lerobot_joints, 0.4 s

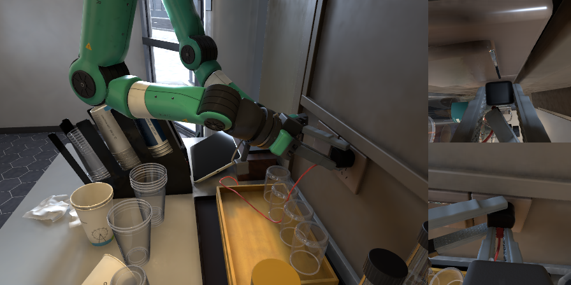R joints 27 -29 121 38 -40 -45, 317 -254 253, 88 0 -48, 0 -100 0, 10. L joints -45 21 41 149 -32 -63, 348 -247 261, 48 -88 -1, 1 0 100, 35. Torso joints 540. Base. Camera 39 -667 520, 12 88 -46, 99 -13 2
{"right_j1.pos": 27.3, "right_j2.pos": -29.2, "right_j3.pos": 121.4, "right_j4.pos": 37.8, "right_j5.pos": -40.5, "right_j6.pos": -44.6, "right_grip.pos": 12, "left_j1.pos": -45.4, "left_j2.pos": 20.7, "left_j3.pos": 40.6, "left_j4.pos": 149.3, "left_j5.pos": -32.1, "left_j6.pos": -63.1, "left_grip.pos": 43, "t1.pos": 540.5, "forward.pos": 0.0, "left.pos": 0.0, "turn_left.pos": 0.0}

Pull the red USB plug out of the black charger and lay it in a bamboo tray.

{"right_j1.pos": 36.1, "right_j2.pos": -34.1, "right_j3.pos": 123.6, "right_j4.pos": 47.1, "right_j5.pos": -44.5, "right_j6.pos": -57.0, "right_grip.pos": 0, "left_j1.pos": -45.4, "left_j2.pos": 21.1, "left_j3.pos": 40.1, "left_j4.pos": 149.6, "left_j5.pos": -32.5, "left_j6.pos": -63.5, "left_grip.pos": 0, "t1.pos": 540.7, "forward.pos": -0.1, "left.pos": -0.1, "turn_left.pos": 0.0}
